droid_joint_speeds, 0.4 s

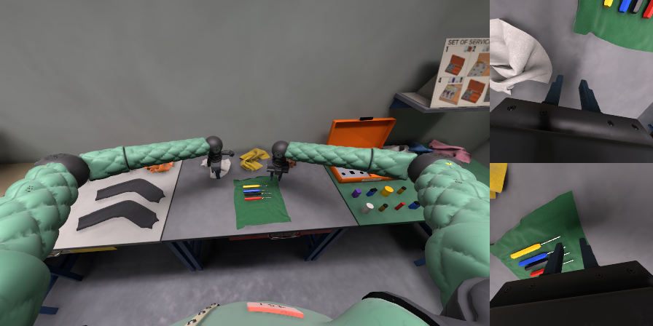R joints 66 48 -89 104 70 -77 69, 724 -231 876, 0 0 -100, -19 -98 0, 31. L joints 71 34 -93 96 72 -78 -26, 768 86 892, 0 0 -100, -100 1 0, 32. Torso joints 819. Base. Head -5 44. Camera 148 -9 1581, 71 -6 -70, -9 -100 0

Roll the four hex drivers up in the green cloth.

[0.07, 0.00, -0.07, -0.08, 0.05, 0.07, -0.75, 0.72, 0.02, -0.07, -0.03, -0.04, 0.01, 0.01, 0.03, 0.71, -0.001, 0.000, 0.000, 0.000, 0.00, 0.00]
